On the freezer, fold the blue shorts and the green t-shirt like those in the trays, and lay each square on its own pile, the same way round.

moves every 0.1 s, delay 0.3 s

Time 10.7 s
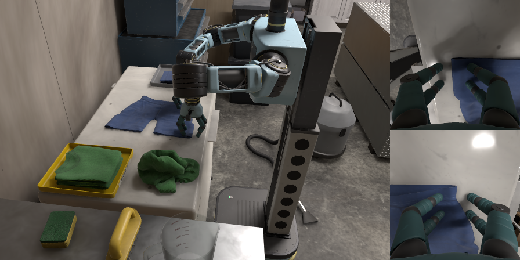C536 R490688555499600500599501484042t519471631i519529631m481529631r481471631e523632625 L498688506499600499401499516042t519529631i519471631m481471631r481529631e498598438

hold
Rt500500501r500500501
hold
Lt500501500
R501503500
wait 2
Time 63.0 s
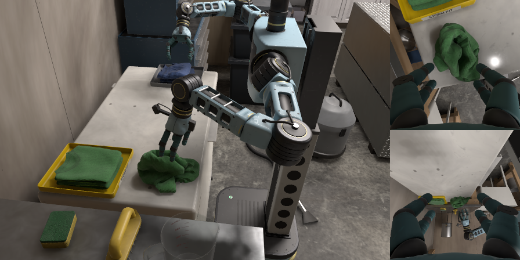C536 R482642584492571430599500488079t519452631i519547631m481547631r481452631e558606651 L484658443479598503536505593073t518545631i519455631m481455631r481545631e558618399

L496514499502494503500t500493500i500510500m500510500r500490500e503505501
L496516499502494503500t500498500i500502500m500502500r500498500
L496517499502494503500t500493499i500511499m500510499r500489499
L497518499502494503500t500502500i500498500m500498500r500503500
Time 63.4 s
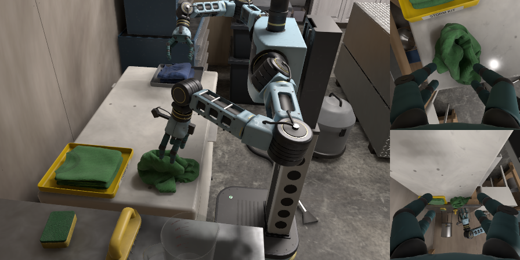C536 R482642584492571430599500488079t519452631i519547631m481547631r481452631e558606651 L483661442478597503532505594063t518539631i519460631m481460631r481540631e559618399

L497518499501495503500r500503500
L497517500501497503500m500495500e502496499
L497516500501498502500
L498515500501498502500
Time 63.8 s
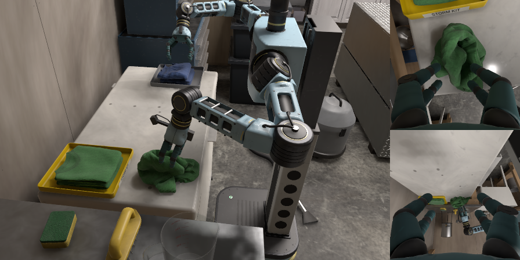C536 R482642584492571430599500488079t519452631i519547631m481547631r481452631e558606651 L482667442475597503526503597052t518535631i519466631m481466631r481534631e560619399

L498513500
L499511500501499502500
L500507500
hold
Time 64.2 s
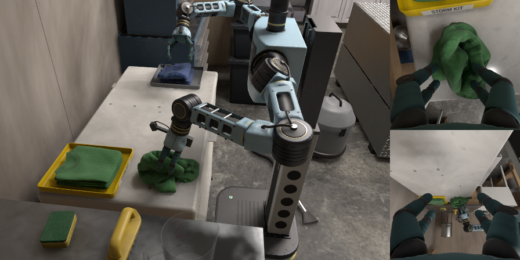C536 R482642584492571430599500488079t519452631i519547631m481547631r481452631e558607651 L480673442472596504523503597059t518538631i519463631m481462631r481538631e561618399

L501501500
hold
hold
hold
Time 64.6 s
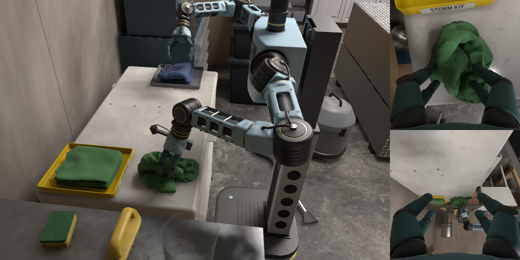C536 R482642584492571430599500488079t519452631i519547631m481547631r481452631e558607651 L480675442471596504522503597059t518538631i519463631m481462631r481538631e561618399

Lt500496500i500504500m500504500r500496500
Lt500495500i500505500m500505500r500495500
hold
Lt500495500i500505500m500505500r500495500
Lt500495500i500505500m500505500r500495500
Lt500495500i500505500m500505500r500495500
Lt500495500i500505500m500505500r500495500
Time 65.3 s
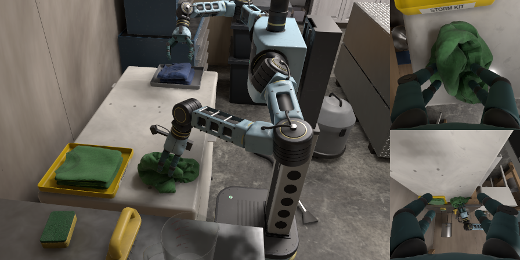C536 R482642584492571430599500488079t519452631i519547631m481547631r481452631e558607651 L480675442471596504522503597050t518533631i519467631m481466631r481534631e561618399

Lt500495500i500506500m500505500r500495500
Lt500495500i500506500m500505500r500495500
Lt500495500i500506500m500505500r500495500
Lt500495500i500506500m500505500r500495500
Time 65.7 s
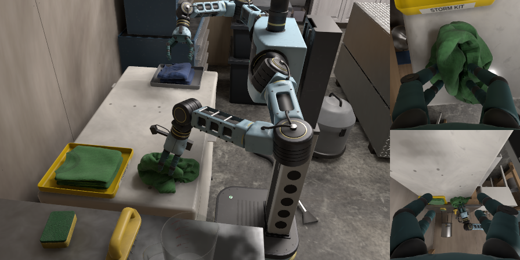C536 R482642584492571430599500488079t519452631i519547631m481547631r481452631e558607651 L480675442471596504522503597041t518528631i519471631m481470631r481529631e561618399

Lt500495500i500506500m500505500r500495500
Lt500495500i500506500m500505500r500495500
Lt500495500i500506500m500505500r500495500
Lt500495500i500506500m500505500r500495500
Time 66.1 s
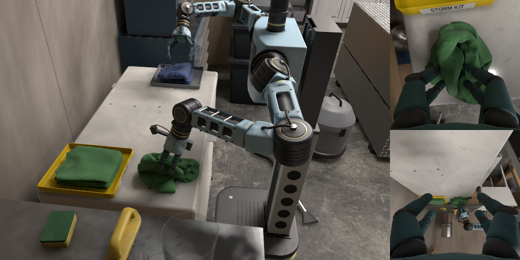C536 R482642584492571430599500488079t519452631i519547631m481547631r481452631e558607651 L480675442471596504522503597029t518523631i519478631m481476631r481524631e561618399

Lt500495500i500506500m500505500r500495500
Lt500495500i500506500m500505500r500495500
Lt500495500i500506500m500505500r500495500
Lt500495500i500506500m500505500r500495500
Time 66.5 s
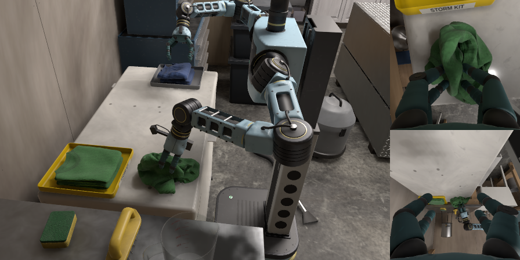C536 R482642584492571430599500488079t519452631i519547631m481547631r481452631e558607651 L480675442471596504522503597016t518517631i519484631m481481631r481519631e561618399

Lt500495500i500506500m500505500r500495500
Lt500494500i500507500m500505500r500495500
Lt500494500i500507499m500505500r500495500
Lt500493499i500509499m500505500r500495500
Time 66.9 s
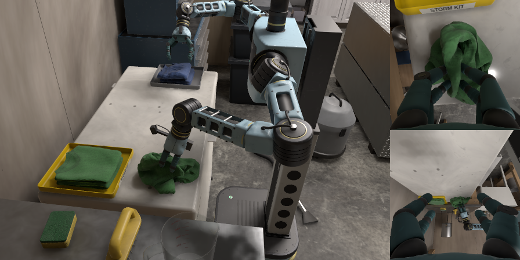C536 R482642584492571430599500488079t519452631i519547631m481547631r481452631e558607651 L480675442471596504522503597005t518511631i519490632m481487631r481514631e561618399

Lt500497499i500504498m500506500r500494500
Lt500498498m500507499r500494499
Lm500508499r500493499
Lt500493497i500510496m500508497r500493497
